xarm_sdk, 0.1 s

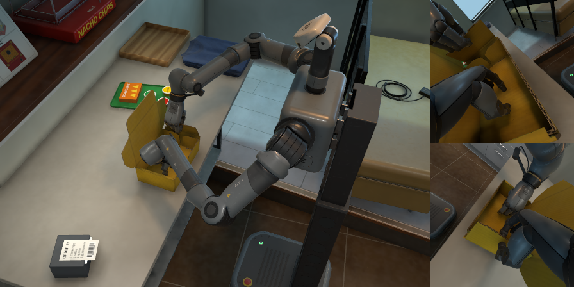R 547 -43 999, -1 -31 -95, 9 95 -31, 0, tips 18 31 108, 24 46 108, 6 45 63, -14 43 56. L 538 106 899, 2 0 -100, -8 100 0, 16, tips 17 -24 123, 26 -70 124, 6 -44 75, -13 -41 67. Base. Camera -21 1153 2205, 23 -67 -70, -94 -35 2
right.set_servo_cartesian([547.4, -42.9, 998.6, -162.1, 1.1, 175.0])
right.set_gripper_position(0)
right.move_thumb(17.8, 31.4, 107.7)
right.move_index(23.8, 45.6, 107.5)
right.move_middle(5.6, 44.9, 63.1)
right.move_ring(-13.5, 42.5, 56.0)
left.set_servo_cartesian([538.1, 106.1, 898.9, -179.8, 1.0, -175.5])
left.set_gripper_position(144)
left.move_thumb(16.8, -24.0, 123.1)
left.move_index(25.6, -69.7, 124.3)
left.move_middle(5.6, -44.0, 74.5)
left.move_ring(-13.1, -40.6, 66.7)
base.move(0.0, 0.0, 0.0)

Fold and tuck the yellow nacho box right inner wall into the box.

right.set_servo_cartesian([549.5, -56.6, 994.7, -166.2, 0.3, 175.4])
right.move_thumb(17.8, 30.9, 107.2)
right.move_middle(5.6, 45.0, 63.1)
right.move_ring(-13.4, 42.1, 56.2)
left.set_servo_cartesian([537.1, 106.4, 886.8, -179.2, 0.4, -175.6])
left.set_gripper_position(109)
left.move_thumb(18.0, -27.5, 122.9)
left.move_index(25.6, -68.7, 124.1)
left.move_middle(5.6, -44.1, 74.5)
left.move_ring(-13.2, -40.6, 66.8)
